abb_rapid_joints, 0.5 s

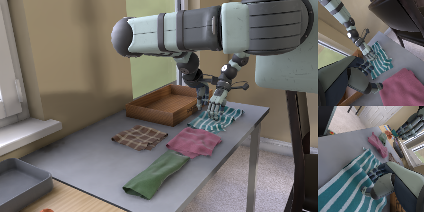R joints 100 38 -10 84 -42 -31 -109, 397 -330 753, 3 3 -100, 7 100 3, 30, tips 13 20 103, 18 63 105, 4 62 105, -11 63 102. L joints 86 12 77 105 38 13 -85, 371 -126 872, 0 -5 -100, -16 99 -5, 40, tips 12 -13 104, 18 -66 105, 3 -65 106, -10 -66 102. Torso joints 744. Base. Camera -79 778 1223, 54 -77 -33, -82 -56 -4
T_ROB_R: MoveAbsJ [100.2,37.9,-9.9,84.0,-42.1,-30.6,-109.0], vmax, fine, tool0;
T_ROB_R: g_MoveTo 30.2;
T_ROB_R: Set_thumb [12.6,19.7,103.4];
T_ROB_R: Set_index [17.6,62.7,105.0];
T_ROB_R: Set_middle [3.6,62.4,104.9];
T_ROB_R: Set_ring [-10.5,62.7,102.1];
T_ROB_L: MoveAbsJ [86.1,11.5,77.0,104.9,37.7,13.3,-84.9], vmax, fine, tool0;
T_ROB_L: g_MoveTo 39.9;
T_ROB_L: Set_thumb [12.1,-13.1,104.5];
T_ROB_L: Set_index [17.6,-65.7,105.1];
T_ROB_L: Set_middle [3.4,-65.4,105.6];
T_ROB_L: Set_ring [-10.4,-66.2,102.2];
Set_torso [744.1];
Set_base [0.0,0.0,0.0];

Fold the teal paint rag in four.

T_ROB_R: MoveAbsJ [99.1,38.8,-9.1,82.7,-42.8,-31.7,-108.8], vmax, fine, tool0;
T_ROB_R: g_MoveTo 0.0;
T_ROB_R: Set_thumb [14.6,42.0,97.1];
T_ROB_R: Set_index [17.6,48.1,101.9];
T_ROB_R: Set_middle [3.6,54.9,102.7];
T_ROB_R: Set_ring [-10.5,57.7,102.1];
T_ROB_L: MoveAbsJ [86.1,11.5,77.1,104.9,37.7,13.3,-84.8], vmax, fine, tool0;
T_ROB_L: Set_thumb [12.2,-12.9,104.5];
T_ROB_L: Set_index [17.5,-65.8,105.1];
T_ROB_L: Set_middle [3.4,-65.5,105.5];
T_ROB_L: Set_ring [-10.4,-66.6,102.2];
